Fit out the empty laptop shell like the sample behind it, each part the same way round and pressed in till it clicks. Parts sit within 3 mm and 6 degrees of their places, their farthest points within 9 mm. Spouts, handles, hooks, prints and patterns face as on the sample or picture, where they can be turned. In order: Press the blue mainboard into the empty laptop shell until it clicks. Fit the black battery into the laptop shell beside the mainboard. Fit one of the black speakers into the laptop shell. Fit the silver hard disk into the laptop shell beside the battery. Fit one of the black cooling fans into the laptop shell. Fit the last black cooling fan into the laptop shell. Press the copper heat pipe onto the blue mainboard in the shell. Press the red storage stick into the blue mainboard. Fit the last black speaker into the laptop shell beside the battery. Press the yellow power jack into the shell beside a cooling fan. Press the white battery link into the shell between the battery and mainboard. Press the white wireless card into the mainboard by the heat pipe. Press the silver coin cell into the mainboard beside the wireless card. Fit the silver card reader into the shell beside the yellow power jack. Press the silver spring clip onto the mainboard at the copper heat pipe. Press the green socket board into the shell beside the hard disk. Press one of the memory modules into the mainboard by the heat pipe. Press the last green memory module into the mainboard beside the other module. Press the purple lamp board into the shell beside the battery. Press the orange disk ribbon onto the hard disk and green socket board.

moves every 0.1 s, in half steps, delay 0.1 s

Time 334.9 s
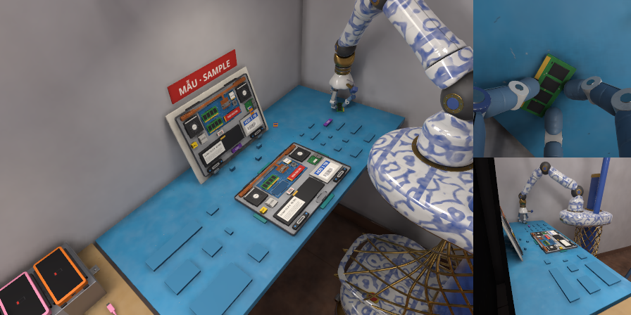C542 R584690526500600499402500522026t500478646i518511644m483512645e592567472

R475470461500508500500
R463470445500510500500
R451478428499510501500
R442486415497512500500
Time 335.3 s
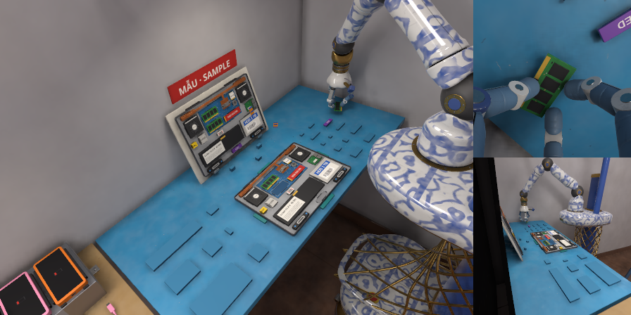C542 R579684518500600500404500527026t500478646i517511644m483512645e589560465

R439490409499512499500
R438492408500512500500
R438494408499512501500e462478443
R438496411499510501500
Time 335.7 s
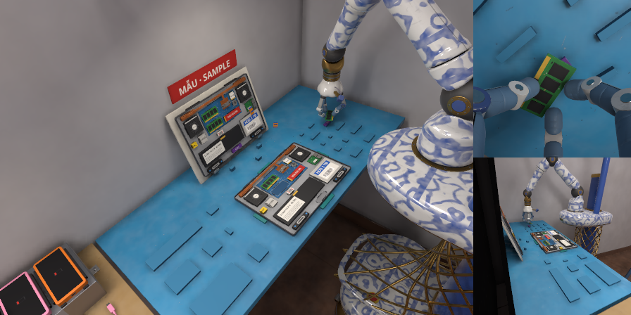C542 R566681499500600500407500535026t500478646i517511644m483512645e582553453

R438496411497510500500
R439498409497512500500
R439498409500512500500
R438500408500510500500
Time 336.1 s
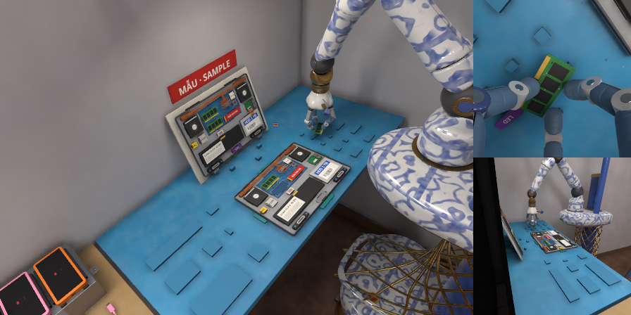C542 R552680479500600499410500543026t500478646i517511644m483512645e574550441

R438500408499510501500
R439502409499512501500
R439502409499512501500
R438504408499510501500
